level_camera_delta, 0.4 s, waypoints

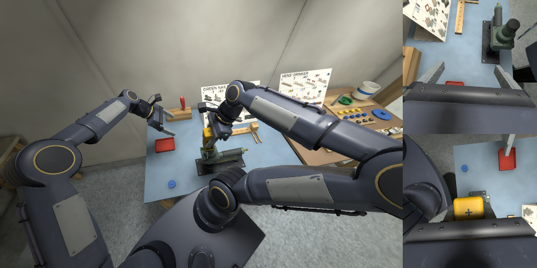R 23 438 299, -40 91 -8, -20 0 98, 42. L -147 513 445, 63 76 12, 19 0 -98, 110. Base. Head -41 53. Camera 1590, 0 80 60, 100 0 0

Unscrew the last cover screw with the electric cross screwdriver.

R549506513500500500490 L500500500 B500500500
